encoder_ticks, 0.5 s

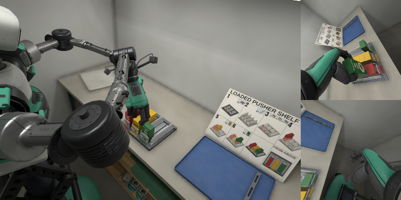R joints 120 49 -103 114 96 -115 153, 404 -219 333, 5 16 -99, -5 -99 -16, 51, tips 15 14 124, 24 80 126, 6 80 125, -10 40 66, -22 39 60. L joints 95 40 -97 98 89 -49 -4, 515 41 218, 7 6 -100, -49 87 1, 50, tips 15 -14 124, 24 -80 125, 7 -80 125, -10 -43 56, -22 -42 51. Torso joints 357. Base. Camera 167 -651 772, 44 67 -60, 86 -51 6
3419,2608,871,3340,3142,740,3790,51,15,14,124,24,80,126,6,80,125,-10,40,66,-22,39,60,3131,2506,946,3159,3064,1496,1998,50,15,-14,124,24,-80,125,7,-80,125,-10,-43,56,-22,-42,51,357,0,0,2048

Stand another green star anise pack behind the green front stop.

3420,2608,873,3340,3143,739,3790,51,15,13,124,24,80,126,6,80,125,-10,40,66,-21,39,59,3130,2316,958,3092,3070,1495,2007,35,19,-57,111,22,-57,121,6,-58,119,-10,-43,56,-21,-42,51,357,0,0,2048
